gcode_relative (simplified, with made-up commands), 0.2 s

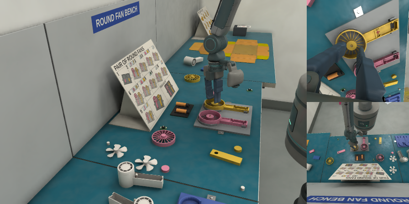R 468 -65 55, -12 7 -99, -84 53 14, 32. Base. Camera 203 977 594, 43 -77 -46, -88 -47 -3

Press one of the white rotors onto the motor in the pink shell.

G91 G1 X9.1 Y40.3 Z10.5 A0.6 B0.7 C0.5 S21.4
